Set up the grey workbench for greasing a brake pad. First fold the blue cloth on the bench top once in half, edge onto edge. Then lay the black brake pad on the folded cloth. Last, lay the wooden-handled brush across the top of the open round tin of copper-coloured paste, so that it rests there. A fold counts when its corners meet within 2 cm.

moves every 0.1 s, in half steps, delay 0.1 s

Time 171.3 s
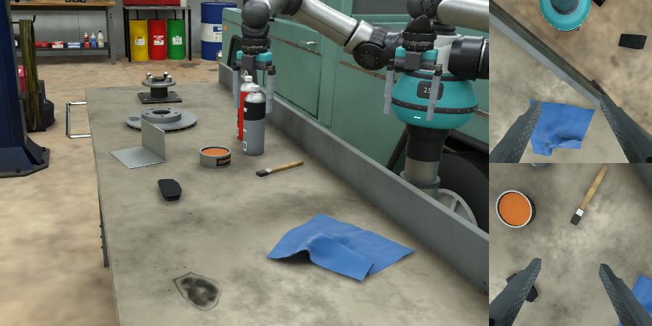C520 R509586573501600500589499454080e532519637 L594575525500600501589500454080e660526523

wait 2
R498500504
R497498508
R494496514500502500500
R492494518
R490494525499502501500e503498521
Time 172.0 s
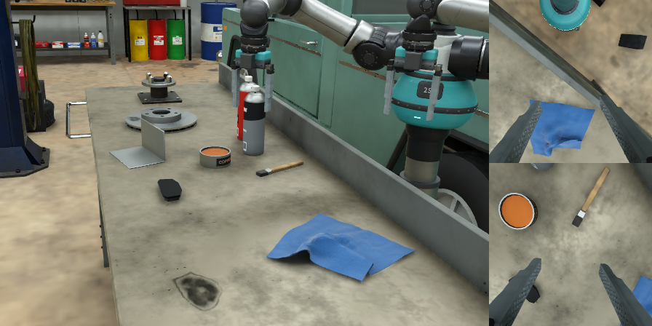C520 R508585576500600500589499454080e532520639 L594575525500600501589500454080e660526523

R490496528499502501500e504498526
R488496532e504502529
R489496536499502499500e503506530
R491498538499504499500e504508534
R493500541499502499500e504510534
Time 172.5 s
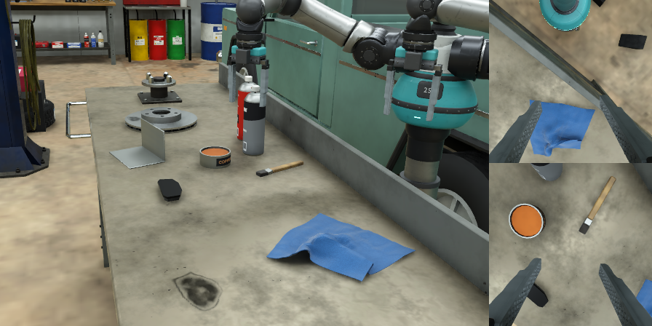C520 R505584585501600498588499452080e533521647 L594575525500600501589500454080e660526523

R496504541499502496500e504516537
R499508538497500494500e502520536
R501512537497498494500e502524536
R507514534497496494500
R511516530497496494500
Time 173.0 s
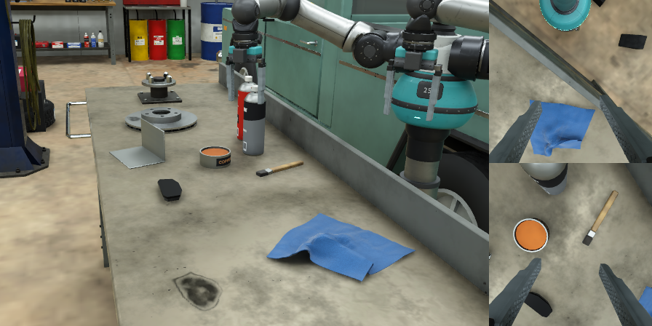C520 R506586595505600495588493453080e534527657 L594575525500600501589500454080e660526523

R516520524496494493500
R519524515496490490500e499536523
R522524510496488490500e495544518
R525524501495486491500e494542511
R530524495493482493500e495542510
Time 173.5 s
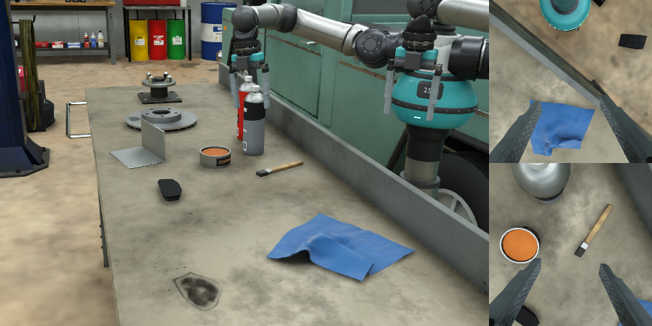C520 R511592598514599492591484462080e533537663 L594574525500600501589500454080e660526523

R532522488496480493500e492544500
R532518482496478493500e489540491
R535518476495476494500e488540489
R535512474495474497500e488536487
R534506469496474498500
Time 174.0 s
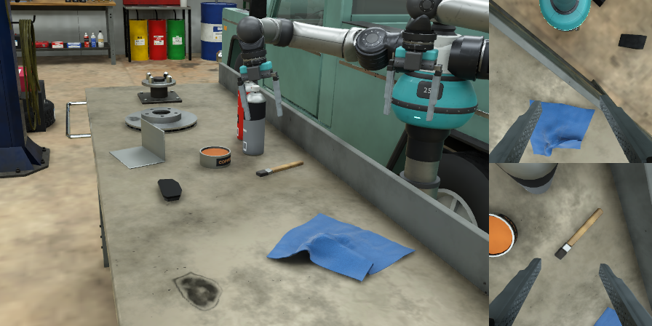C520 R519597593520597490596478481080e531546663 L594575525500600501589500454080e660526523

R533504468497472500500
R530500468497472503500
R530496470497472505500e489512470 Le499500501
R527494470498472507500e489506472
R526490469498470507500e489500467 Le500500500
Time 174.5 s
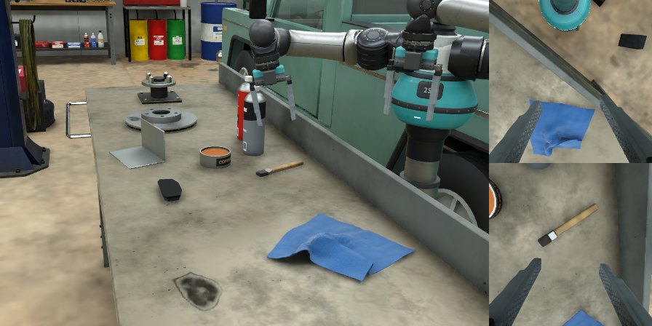C520 R528596585519598494598481509080e528552654 L594574525500600500589500454080e660526523

R524488470500472508500e488500465
R520486477500476508500e490496471
R517486480501478510500e493490474 Le503496500
R514486482499480511500e496490474
R512486484499480511500e496488477 Le501500501
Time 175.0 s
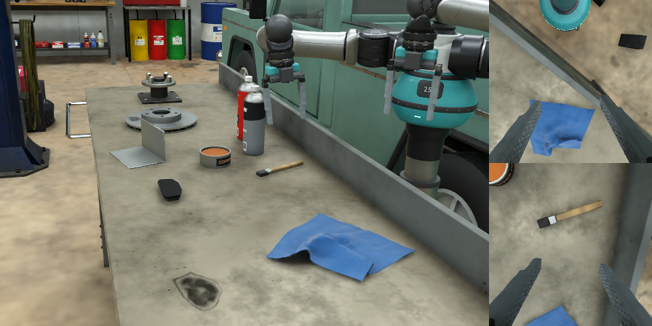C520 R533593579512599497595489529080e526551647 L594575525500600500589500454080e660526523

R508486488501482510500e498484480
R506486489501486510500
R506488492502488509500
R505490493501490507500
R503490495500492506500e500488492
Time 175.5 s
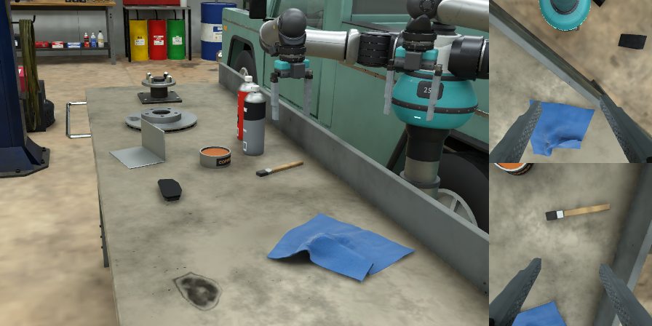C520 R535590576503600500590498543080e525548641 L594575525500600501589500454080e660526523

R502492496501494504500e500484494
R500496497501496504500e500490494
hold
R500500500
hold
hold
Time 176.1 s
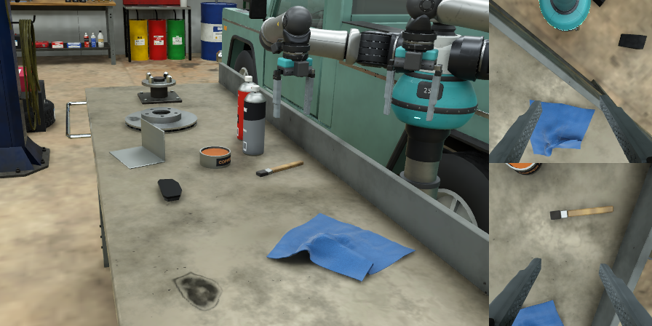C520 R535588575500600500589500546080e525546640 L594575525500600501589500454080e660526523

hold
R505506488500498500460
R510512472500496500460
R519522446500492500460
R524530425500488500460
R530536411500486500460
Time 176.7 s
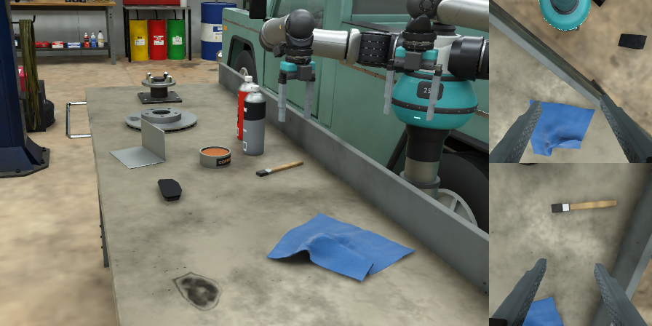C520 R537591569500600500587500549061e524546634 L594574525500600500589500454080e660526523

R531540405500486500460
R532542404500484500460
R532540404497484500466
R532538404497486500500
R532540404500486500500
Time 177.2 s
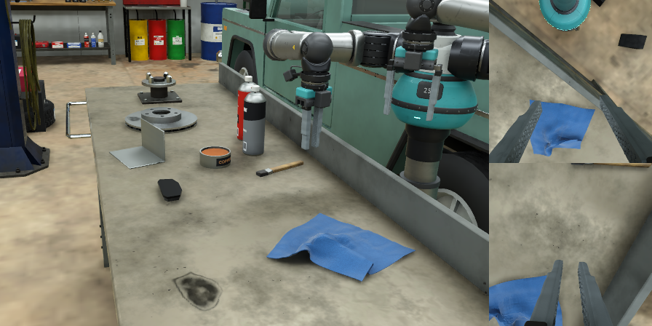C520 R547602541500600500579499562012e529549604 L594575525500600500589500454080e660526523

R532540404499486501500
R532542407499486501500
R529546410497486500500
R527552419497486500500e558520430
R519560440499490501500e550522448
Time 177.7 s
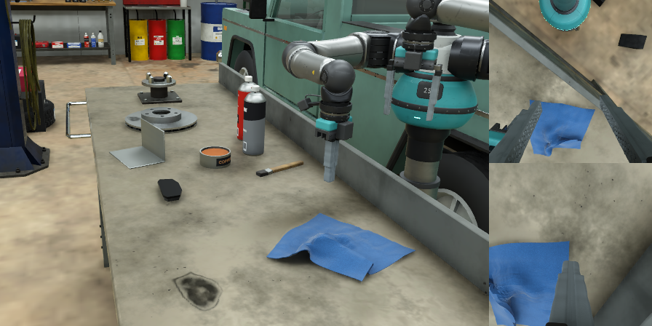C520 R555613519501600501571499570000e540554585 L594575525500600500589500454080e660526523

R512562462499494501500e536528468
R504554483e518524487
R499538493
R499520499
hold
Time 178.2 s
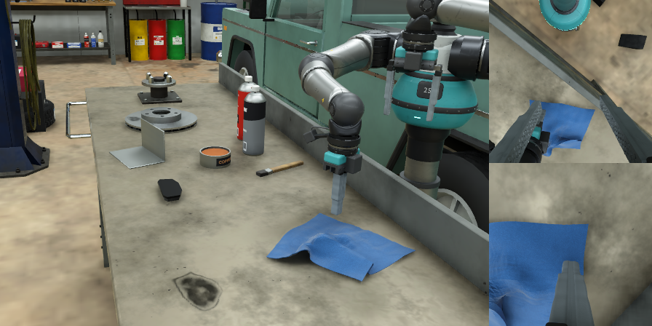C520 R558628510500600500567500574000e549560576 L594575525500600501589500454080e660526523

hold
hold
R500502500
R499520499
R499538499
R500538500
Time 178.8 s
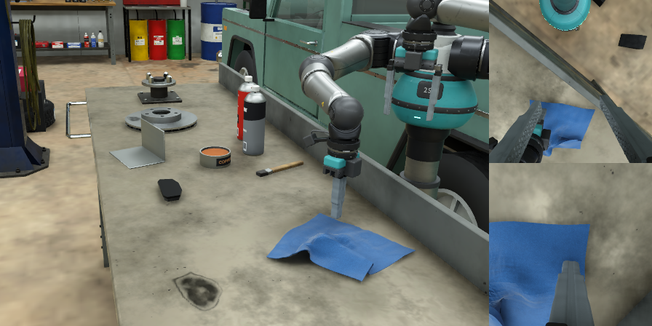C520 R558629509500600500567500574000e549561576 L594574525500600500589500454080e660526523

R499528501
R499518501
hold
R499512501
R498510504
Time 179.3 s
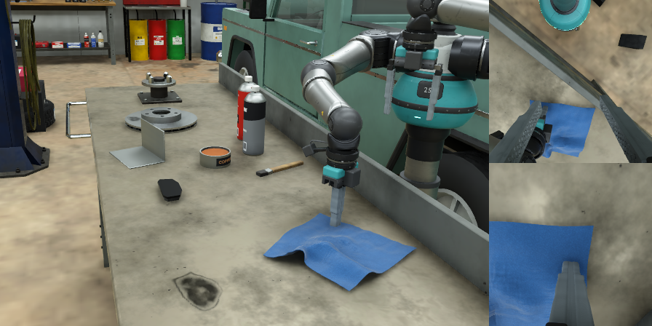C520 R558634509500600499567500574000e550563576 L594574525500600500589500454080e660526523

R492508512501498499500
R486506526501494499500
R478506541501492501500
R473506551501490501500
R470506556501488499500
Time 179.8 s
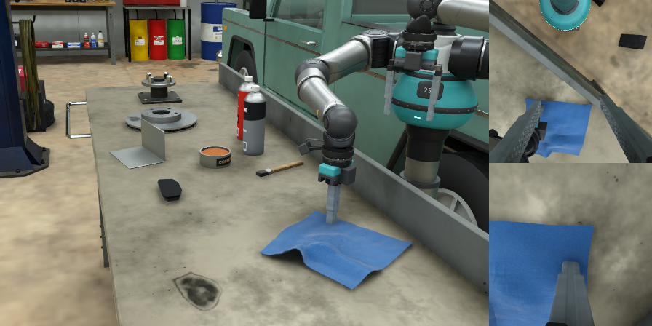C520 R555634515500600499564501577000e543563583 L594575525500600501589500454080e660526523

R470506556501488499500
R468506558503488500500
R468506558503488500500
R468506558503488500500
R470506556500488500500
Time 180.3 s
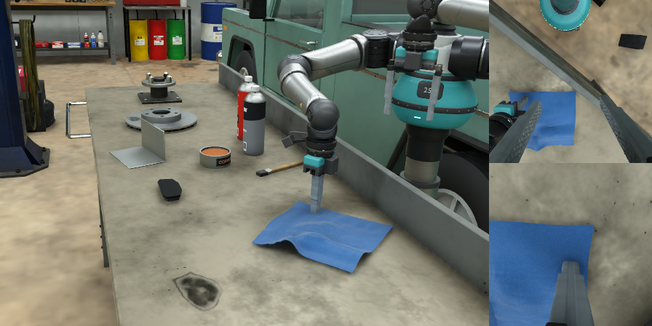C520 R547634529500600500555500584000e533563597 L594575525500600501589500454080e660526523

R471506558500488500500
R470506559503488500500
R470506559503488500500
R470506556503490500500
R470506556501490499500
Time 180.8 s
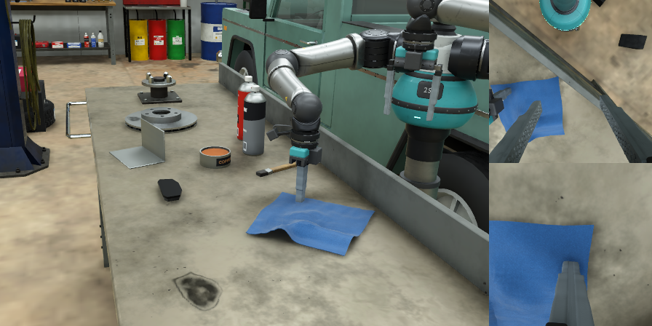C520 R540634542500600499546501589000e528562608 L594575525500600501589500454080e660526523

R471506555501488499500
R476506548503490500500
R484506536503494500500
R492506521
R495506510
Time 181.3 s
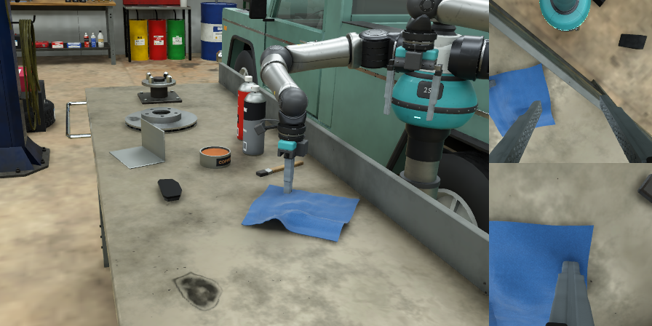C520 R534634554500600499539500592000e525561621 L594575525500600501589500454080e660526523

hold
hold
R497494500 L493508498500490500500
R493482495500498500511 L485516498500478500500
R481462479 L472530496500458500500
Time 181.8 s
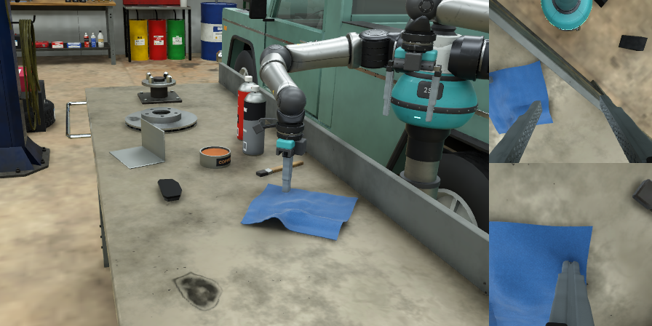C520 R533632554500600500538500592000e525560621 L592576524500600501592500461080e659526523

R468452467500496500540 L464542492500440500500
R450468448501494501500 L458552492500430500500
R440490436501492501540 L454556490500426500500
R441510437500492500536 L454556490499424501500
R450522448500492500528 L454556490499424501497
